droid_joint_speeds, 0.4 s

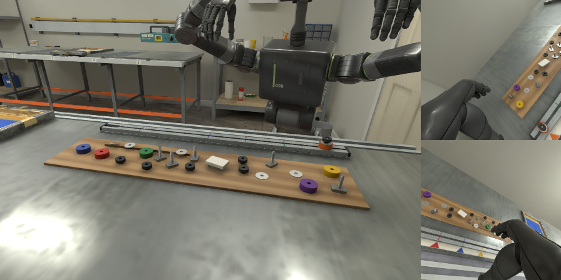R joints 132 37 -64 101 -94 111 -118, 481 -149 312, 0 0 -100, 100 0 0, 96, tips 15 -12 123, 21 106 124, 4 106 125, -13 107 122, -28 104 102. L joints 126 45 -54 93 80 -115 42, 505 259 332, 0 0 -100, -100 0 0, 96, tips 15 12 123, 21 -106 124, 4 -106 125, -13 -107 122, -28 -104 102. Torso joints 132. Base. Camera 1225 228 337, -79 -44 -42, -50 87 2

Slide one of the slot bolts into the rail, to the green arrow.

[0.01, 0.00, 0.00, 0.01, 0.00, 0.01, 0.01, 0.00, 0.000, 0.000, 0.000, 0.000, 0.000, 0.000, 0.000, 0.000, 0.000, 0.000, 0.000, 0.000, 0.000, 0.000, 0.000, 0.00, 0.01, 0.01, 0.01, 0.01, 0.00, 0.00, 0.00, 0.000, 0.000, 0.000, 0.000, 0.000, 0.000, 0.000, 0.000, 0.000, 0.000, 0.000, 0.000, 0.000, 0.000, 0.000, 0.000, 0.130, -0.163, 0.535]
